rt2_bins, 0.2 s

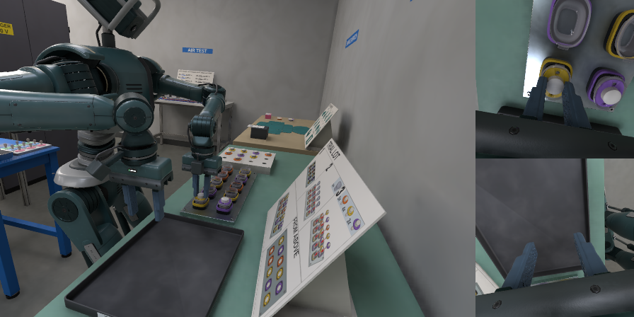R 281 -395 131, 2 11 -99, -98 21 0, 50. L 355 -143 58, 0 -1 -100, 98 -22 0, 22. Base. Camera 467 -857 414, -1 95 -31, 100 3 7

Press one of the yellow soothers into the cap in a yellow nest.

0 128 128 128 128 128 128 138 128 128 135 128 128 128 227 128 128 128
